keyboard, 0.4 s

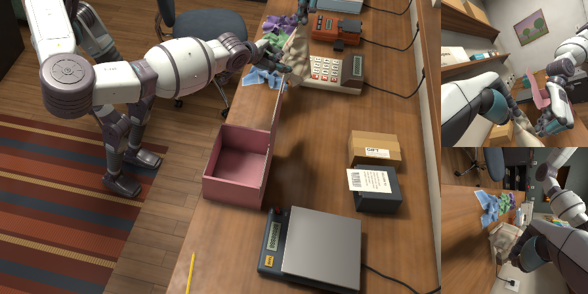R 210 800 1043, 84 54 -3, 4 0 100, 0, tips 16 53 152, 29 61 154, 9 55 79. L 245 654 1088, -12 89 -43, -10 42 90, 0, tips 11 -58 149, 28 -49 150, 9 -56 78. Base. Camera 1743, 0 75 66, 100 0 0

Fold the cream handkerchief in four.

R> a23 r20 w6 l1
